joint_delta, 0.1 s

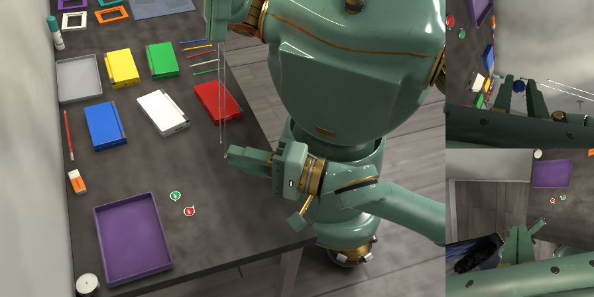R joints 161 17 -83 61 -123 137 29, 583 -102 1192, 41 12 -90, -42 -85 -31, 0. L joints 81 26 -53 109 -94 39 60, 567 -77 935, 12 -99 -4, 10 -3 99, 21. Torso joints 88. Camera 1016 137 1515, -59 -31 -75, -46 89 -1

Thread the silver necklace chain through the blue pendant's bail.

R500500500500500500500504 L507499501500497502509496
